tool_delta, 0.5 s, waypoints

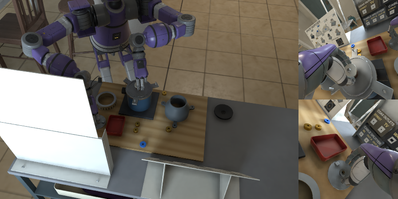R -270 1099 812, 0 100 0, 32 0 -95, 41, tips 15 19 124, 23 75 125, 6 75 125, -10 41 65. L -47 980 938, 0 100 0, -22 0 98, 39, tips 15 -20 124, 23 -74 125, 7 -74 125, -10 -40 60. Base. Camera 1148, 0 76 65, 100 -1 0

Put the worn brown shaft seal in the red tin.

R550490454499500500503t500498500i500501500m500502500r500500501 L452471446500500500485t501491499i500505499m500504499r500498495 B500500500
